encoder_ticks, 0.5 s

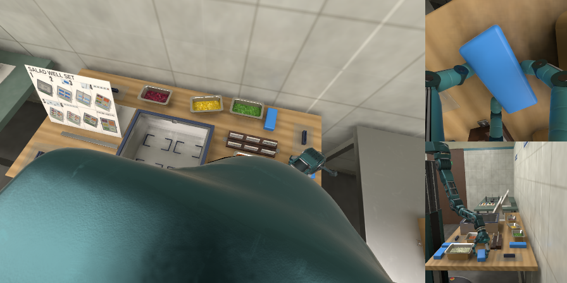R joints 26 19 61 -11 -42 -164, 494 -221 25, 0 -1 -100, -80 60 0, 68, tips 0 -41 151, 40 23 153, -34 20 151. Torso joints 808. Base. Camera 82 29 879, 35 20 -91, 49 -87 0
2347,2269,2748,1925,1573,186,68,0,-41,151,40,23,153,-34,20,151,808,0,0,2048

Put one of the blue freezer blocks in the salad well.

2339,2247,2910,1936,1432,170,53,0,-35,150,24,14,149,-24,14,148,808,0,0,2048
